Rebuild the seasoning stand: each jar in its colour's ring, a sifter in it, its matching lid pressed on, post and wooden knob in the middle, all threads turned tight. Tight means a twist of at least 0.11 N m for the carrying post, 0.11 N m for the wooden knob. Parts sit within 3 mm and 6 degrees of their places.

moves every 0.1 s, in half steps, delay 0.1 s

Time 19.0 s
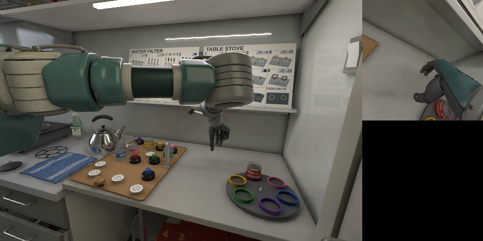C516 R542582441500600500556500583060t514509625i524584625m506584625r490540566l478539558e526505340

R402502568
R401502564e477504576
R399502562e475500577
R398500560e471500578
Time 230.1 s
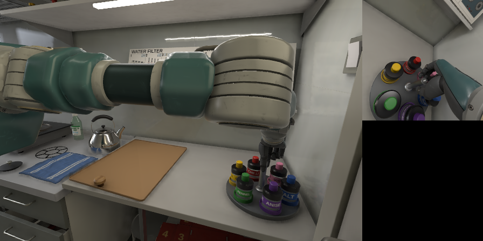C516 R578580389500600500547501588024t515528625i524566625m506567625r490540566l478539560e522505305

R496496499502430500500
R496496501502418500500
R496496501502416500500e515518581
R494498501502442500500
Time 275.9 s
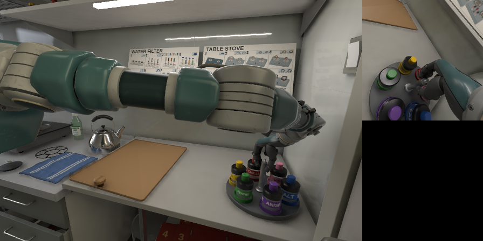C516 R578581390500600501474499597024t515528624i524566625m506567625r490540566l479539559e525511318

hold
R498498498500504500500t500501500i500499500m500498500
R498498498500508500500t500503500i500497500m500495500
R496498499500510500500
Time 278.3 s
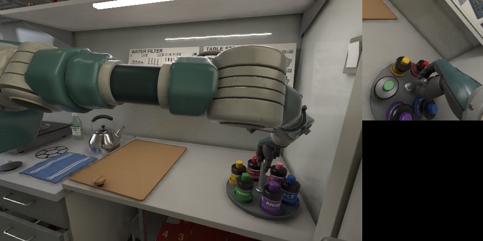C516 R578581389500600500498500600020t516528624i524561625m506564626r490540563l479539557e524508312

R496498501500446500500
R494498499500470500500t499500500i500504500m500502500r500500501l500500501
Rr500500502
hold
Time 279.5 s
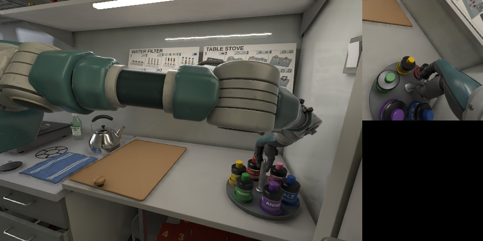C516 R578581390500600500491500600015t515529624i524556626m506561625r490540566l478539560e524509314

R497498496500556500500t501511497i499497498m500493498r500500498l501500498
R497498496500562498500t502517495i498493497m500491497r500500497
R498498498500560500500l501500497
R498496498500540500500t502516495i498491497m499490495r500500497
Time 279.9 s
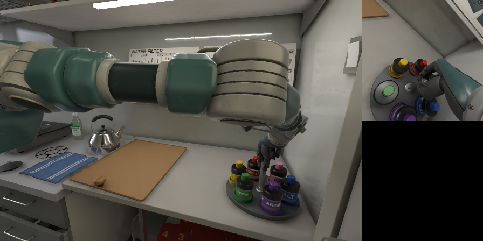C516 R578581390500600500526500597012t515532624i524557625m507560626r490540564l479539558e523505308

Rt502517495m499489495r500500497l501500497
Rr500500497
Rt503517495r500500497l500500498
Rr499500497l500500498
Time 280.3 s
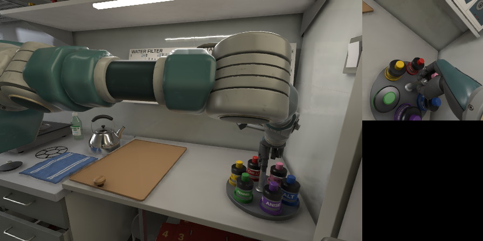C516 R578581390500600500538500593011t515532624i524556625m506560625r491540560l479539555e523504306

R497498496500498500500t501508498i499496499m500494498r500500499l500500499
R495498497500496500500t499500500i500499500m500499500r500500502l500500501
R496498499500486500500t499499500i500501500m500501500r500500502
R496498499500470500500t500498500m500501500
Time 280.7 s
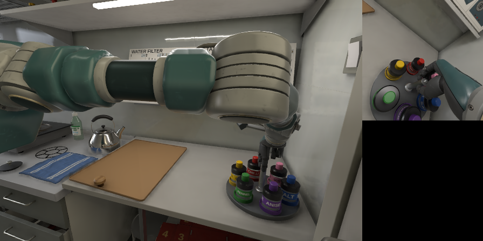C516 R578581390500600500534500594014t515531624i525558626m506561626r491540561l479539555e523504306

R496498499500454500500t500498499i500501499m500502499
R496498499500442500500t500497499i500502499m500502499l501500500
R496498499502436500500t500497500i500508499m500505499r500500502l501500502
R496498501502434500500t500499501i499508500l500500502
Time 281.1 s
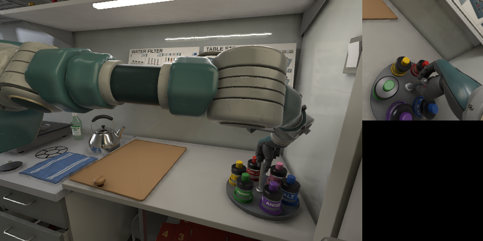C516 R578581389500600500504500600019t515528623i525561625m507564625r490540561l479539555e524507310

R496498501502446500500i499505500m500502500r500500502
Ri499501500r500500502l500500502
Ri500499500
Rr500500502l500500502
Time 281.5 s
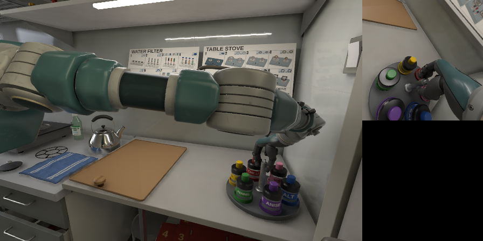C516 R578581390500600501474499597024t515528624i524567625m507567625r491539564l479539558e525512318

hold
Rt500503500i500498500m500498500r500501501l500500501
R496498499500502500500t500505500i500496500m500496500
R496498499500506500500i500496500m500496500
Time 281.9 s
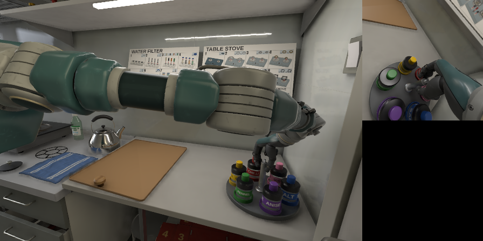C516 R578581390500600501475499597020t515529625i524564625m507565625r491540566l479539559e525512318

R496498499500510498500t500499500i500496500m500496500
R496498499500512498500i500496500m500496500
R496498499500520500500i500496500m500496500
R498498498500530500500i500495500m499500500
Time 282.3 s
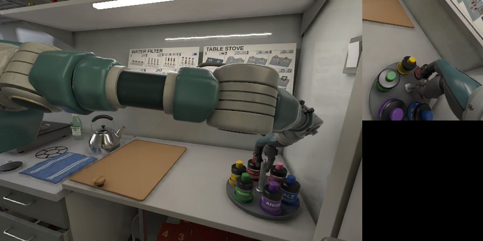C516 R578581390500600500482500598017t515528625i524560625m507561625r491540566l479539559e525511316

R497498496500546500500i500495500m500501500
R497498496500556500500i500495500
R497498496500562500500t501505499i499499499m500498499
R498498498500564500500t501513497i498496498m500494498r499500498l500500498
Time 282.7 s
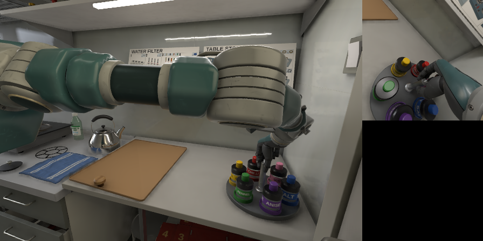C516 R578581390500600500519500598015t515529624i524556626m506562625r491540566l479539559e523505308

R497500496500564500500t502519494i498492496m499490496r499500497l501500497
R498498498500562500500r500500497
R498498498498562500500t501513496i498493497r500500497l501501497
R498498498498562500500t501515495i498492497m500489496r500500497
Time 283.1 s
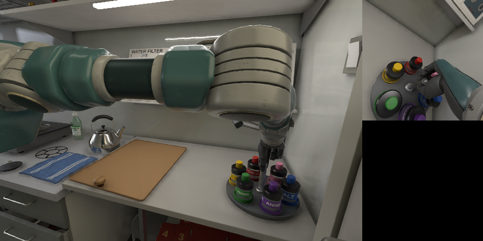C516 R578581390499600500558500581011t515533624i524556625m506561625r490540562l479539556e522502305

R497498496500562498500t501514496m500490496r500500497l500500498
R497498496500564498500t501516495m500489496r500501497l500500498
R497498496500566498500t502518494i498491497m499488495l500500498
R497498496500566500500i497490496r500501498l500501498
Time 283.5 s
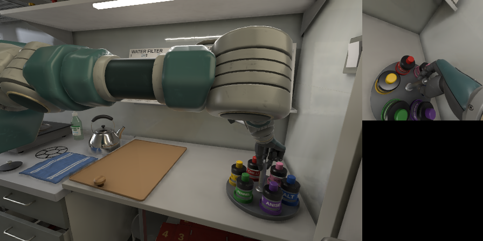C516 R578581390500600500587500549010t515533624i524556625m506562626r490541559l479540553e523504306

R497498495500566500500t501517494r500501498
R495498495498566500500l500501499
R495498495498566500500
R495498495498564500500r499501499l500501499
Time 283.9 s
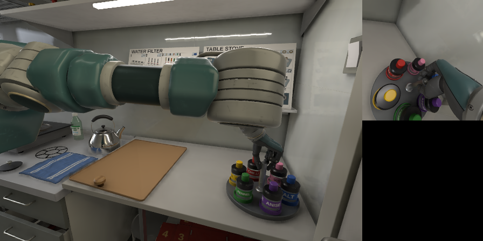C516 R578581390500600501599499512010t515534624i524556625m506562626r490542557l478541552e524507310

R494498493498564500500e506530548
R492498493498566500500e505528554
R492498493498566500500
R492498493498566502500
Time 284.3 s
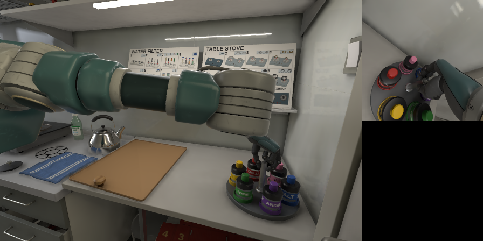C516 R578581390501600501595499468010t516534624i524557625m506561626r490542556l478542551e525512319

R491498494498564502500
R491498494498564502500
R491498494498564502500
R489498494498566502500t499517494m500488494r500501500
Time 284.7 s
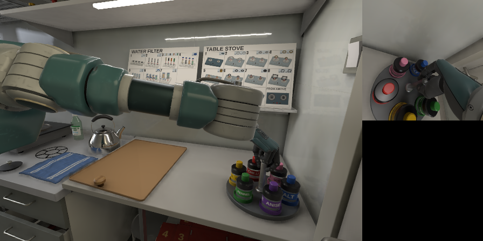C516 R578581390501600501572500431010t516533624i524557625m506561626r490542556l478542551e525518330

R489498494498566502500
R489498496498566502500
R487498497498564502500
R487500497498562502500t498517494i498490496
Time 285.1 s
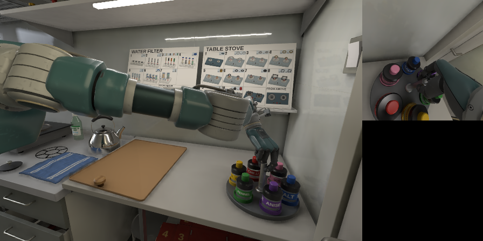C516 R579581390501600500530500405011t516533624i524556625m506561625r490543556l478542551e523523345

R485500497500544502500
R485498497500522502500
hold
Rt501518494i498493497
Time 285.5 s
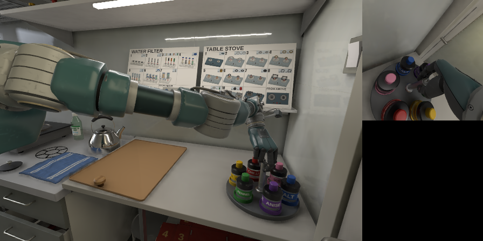C516 R579581390502600500510500401010t513533624i524555625m506561625r490543556l478542551e521524351

hold
Rt501511496i499496498m500493497
Rt500502500i500499500m500499500
R485496497t500499500i500501500m500501500
R487494497t499499500i499501500m500501500
R487490499t499499499i499500499m500502499
R482478502501498504500t499499500i499500499m500503500e504484501
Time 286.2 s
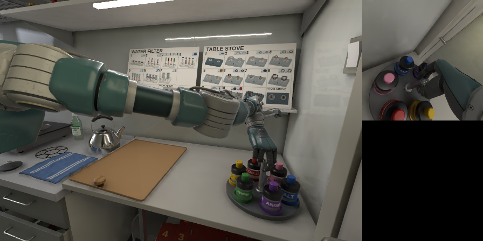C516 R578581389501600500510499401016t514530624i525559626m507562625r490543556l478542551e521524351

R469468507500492502500t500493500i500508499m500507500r500499502l500499502e509478484
R447468511500480502500t501488500i500515499m500512500r500498504l501498503e513472467
R431478511500470502500t502484500i500520498m500515500r500498507l501498506e513478454
R432490506500464502500t501488500i498517499m500513500l500500504e511484455
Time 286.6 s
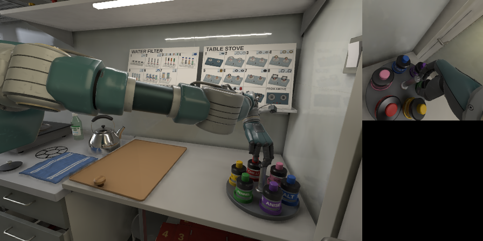C516 R570575391501600500519500402037t514521624i525572625m507572625r490541559l478540553e524519344

R442500504500462502500i499507500r500500503l500500503
R448506505500460502500i499500501r500500502l500500502
R450506506500460500500r500500502
R450506506500460500500
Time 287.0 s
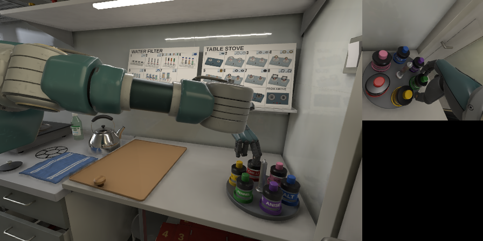C516 R559575393500600500545500410056t514511624i524583625m507582625r490541564l478540558e525517336

R450506506500460502500r500499501l501500501
R452506506500460502500
R452508506500460500500
R450508506500460500500l500499501
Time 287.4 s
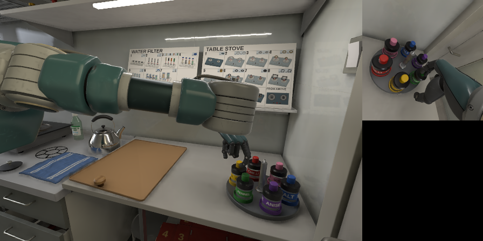C516 R550577394500600500568500426056t514511624i524583625m507583625r490540566l479540559e525517331

R450508506500460500500
R450508506500460500500
R452508504500460502500
R452506506500460502500
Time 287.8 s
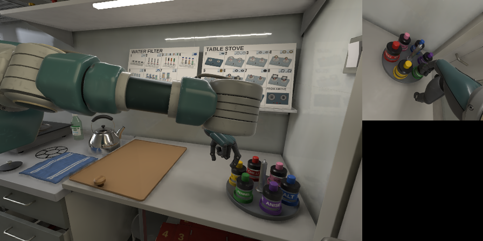C516 R541579396501600500586499448056t514511624i524583625m507583625r490540566l478539560e525516328

R452506506500460500500
R450508506500460500500
R450508504500460500500
R450508506500460500500
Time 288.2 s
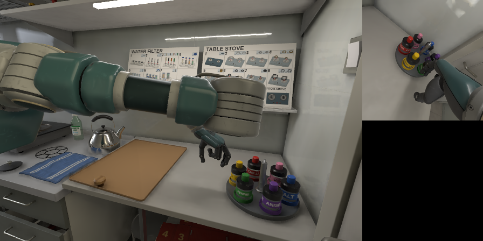C516 R531581398500600500597500474056t514511624i524583625m507583625r490540566l478539560e525516325

R450508506500460500500
R452508506500460502500
R452508506500460502500
R452506506502460500500
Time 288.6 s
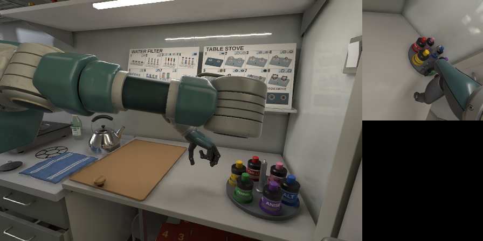C516 R522583399500600500600500502056t514511624i524583625m507583625r490540566l478539560e525515323

R450508506502460500500
R450508504500460500500
R450508506500460500500
R452508506500460500500
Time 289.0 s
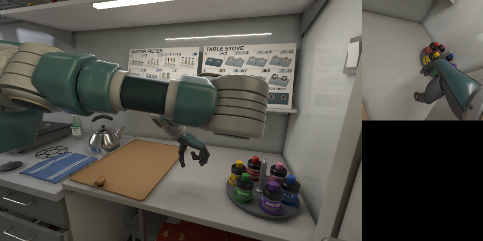C516 R513584401500600500596500530056t514511624i524583625m507583625r490540566l478539560e525515322

R452508506500460502500e500490492
R452506506500462502500
R452506506502462500500
R450508506500460500500
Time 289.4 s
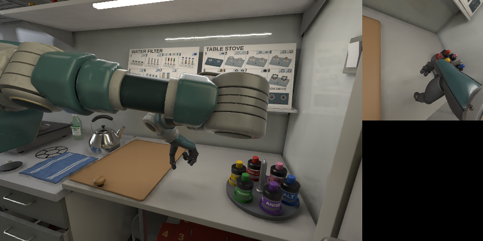C516 R504586403500600500584500554056t514511624i524583625m507583625r490540566l478539560e525515321

R450508506500460500500
R450508506500460502500
R450508506500460502500
R452508506500460500500
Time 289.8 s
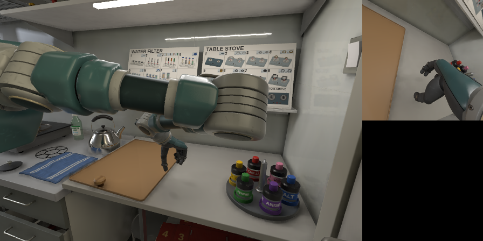C516 R494588404500600500565500576056t514511624i524583625m507583625r490540566l478539560e525516321

R452506506502460500500
R450506504502460500500
R450506504500460500500
R449506502500460502500
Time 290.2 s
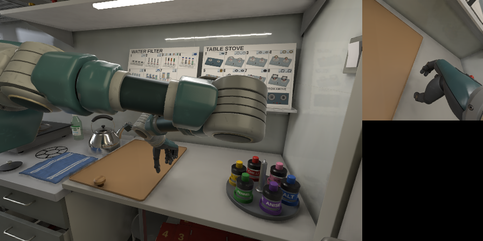C516 R485589406500600500542500591056t514511624i524583625m507583625r490540566l478539560e525517322

R451506502500460502500
R451506500500460500500
R451506500500460500500
R451504500500460500500
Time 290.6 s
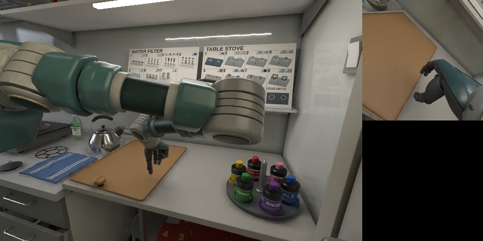C516 R477591406500600500518500598056t514511624i524583625m507583625r490540566l478539560e525518323

R451502500500460502500
R451502500502460502500e501496514
R451504498502460500500e500500518
R451502498500460500500
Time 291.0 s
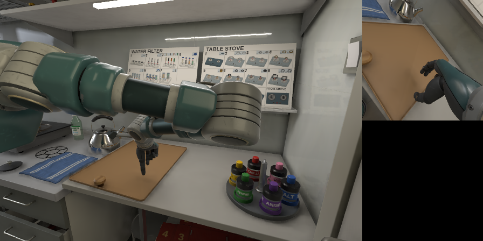C516 R466592407500600500487500599056t514511624i524583625m507583625r490540566l478539560e525519327

R448502497498460500500
R450500496500460500500
R450500494500460502500
R451500492500460502500
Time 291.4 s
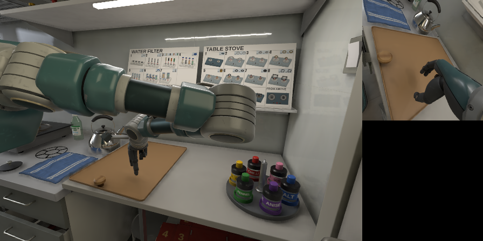C516 R456592406500600500460500591056t514511624i524583625m507583625r490540566l478539560e525521332

R452500494500460500500
R449500492500460500500
R449500492500460500500
R451500492500460500500
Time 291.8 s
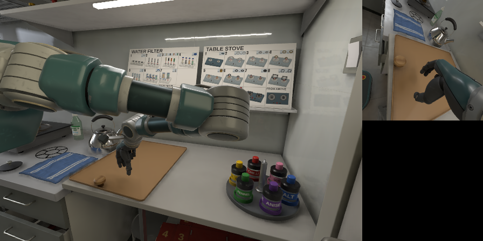C516 R447592405500600500436500577056t514511624i524583625m507583625r490540566l478539560e524522339

R451500492500460500500
R449500492500460500500e493500546
R445502491500462500500e489502553
R434506489500462500500e483508563
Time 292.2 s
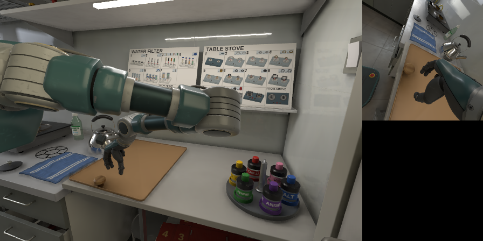C516 R437593404500600500417500556056t514511624i524583625m507583625r490540566l478539560e522523349

R428510489500468500500e477520564
R436516489500482500500e478526550
R457518491500494500500
R480512494
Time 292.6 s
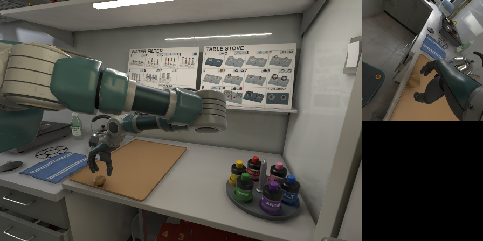C516 R424595403500600500408500540056t514511624i524583625m507583625r490540566l478539560e518527360

hold
hold
hold
hold
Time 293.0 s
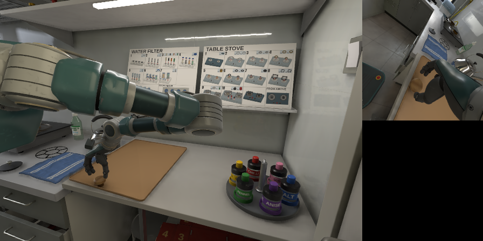C516 R423596402500600500408500540056t514511624i524583625m507583625r490540566l478539560e517528360

R500518500t501505500i500495500m500496500e503514495
R502536500m500495500
R502538498t500505500i500495500m500495500
R500522498t500504500i500495500m500495500
R498512498t500504500m500495500
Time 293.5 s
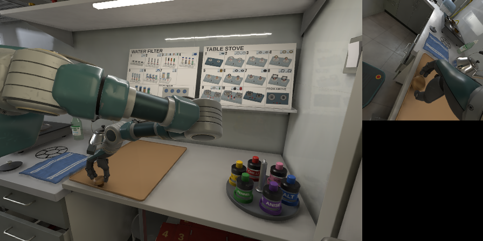C516 R424601402500600500408500540047t515516624i524578625m507578625r490540566l478539560e517531359

Ri500495500m500495500
Rt500504500i500496500m500495500
Rt500499500i500501500m500498500
Rt500506499i500498499l501500499
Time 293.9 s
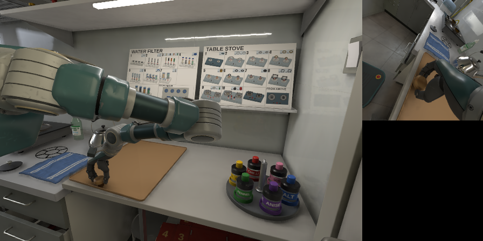C516 R424603403500600500408500540040t515518624i524573625m507572625r490540566l478539560e517532359

Rt501513498i499495499m499496498r500500497l501500497
R498492498t501518497i499492499m499493498
R504482497m500492498r500500497l501500497
R523462495t501517497i499490499m500491498r500500497l501501497
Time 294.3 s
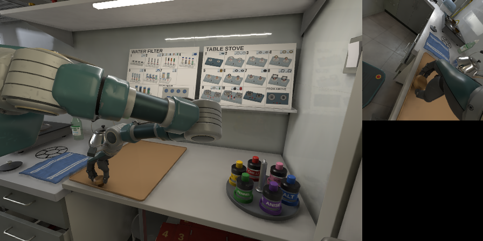C516 R425601402500600500408500540037t515521624i523573625m506572625r490540563l479539557e517531359

R548448494500504500500i499490498
R574444493500510500500r500500497l500500498
R592454493500516500500r500501497l500500498
R603464493500520500500
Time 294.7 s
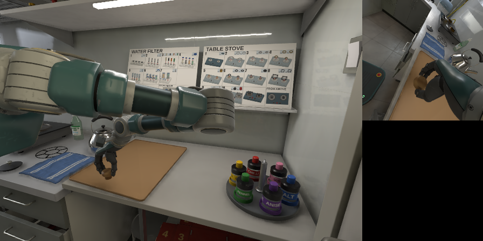C516 R438592401500600500411500546037t515520624i523572625m506571625r490540559l479539554e524521345

R605472492500520500500
R607474492500520500500i499492498r500501498l500501498
R607476492500520500500
R607476494500520498500
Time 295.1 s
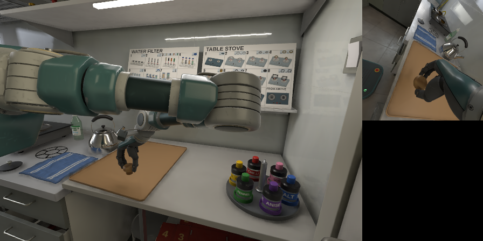C516 R460586399499600500418499558037t515520624i523572625m506571625r490541557l478540551e526513324

R607476492500520498500r499502499l500501499
R609474493500520498500
R609474491500520500500
R607476492500520500500
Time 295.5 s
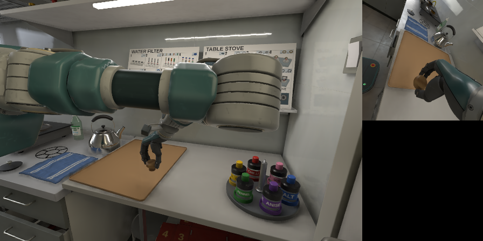C516 R483581398500600500427499569037t515520624i523572625m506571625r490543556l478541551e523508309

R607476492500520500500
R607476492500520498500
R607474492500520498500
R607474492500520498500e493500477
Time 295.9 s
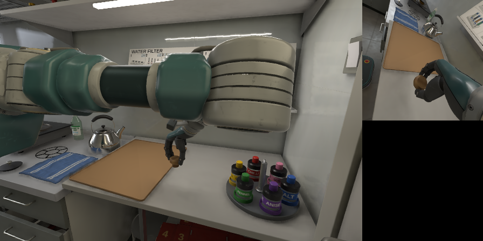C516 R502577396500600501436499577037t515520624i523572625m506571625r490543556l478541551e521506302

R609474491498520500500e497502484
R609476493500520500500e498502492
R607476494500520498500e502500498
R607476492500520498500e503502504
